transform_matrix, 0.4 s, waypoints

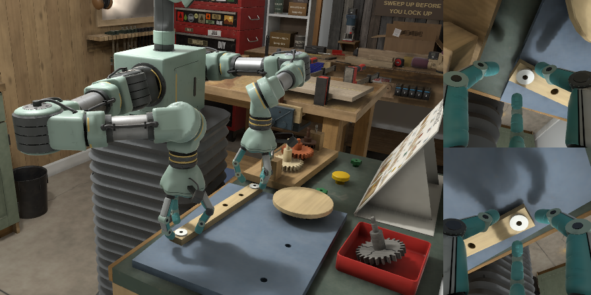R 328 -447 51, 0 0 -100, -95 -31 0, 56, tips 0 -36 147, 31 18 147, -31 18 147. L 392 -136 54, 0 0 -100, 74 -67 0, 56, tips 0 36 147, 31 -18 147, -31 -18 147. Base. Camera 732 -1208 565, -36 86 -35, 92 40 4
right matrix: 0.306 -0.952 -0.001 0.328 -0.952 -0.306 -0.005 -0.447 0.004 0.003 -1.000 0.051; gripper: 0.056; thumb: 0.000 -0.036 0.147; index: 0.031 0.018 0.147; middle: -0.031 0.018 0.147
left matrix: 0.673 0.740 0.000 0.392 0.740 -0.673 -0.001 -0.136 -0.001 0.001 -1.000 0.054; gripper: 0.056; thumb: 0.000 0.036 0.147; index: 0.031 -0.018 0.147; middle: -0.031 -0.018 0.147
base: 0.000 0.000 0.000

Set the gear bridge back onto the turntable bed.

right matrix: 0.305 -0.952 0.005 0.327 -0.952 -0.305 0.000 -0.448 0.002 -0.005 -1.000 0.035
left matrix: 0.672 0.740 0.000 0.383 0.740 -0.672 0.000 -0.133 0.000 0.000 -1.000 0.048; index: 0.032 -0.018 0.147
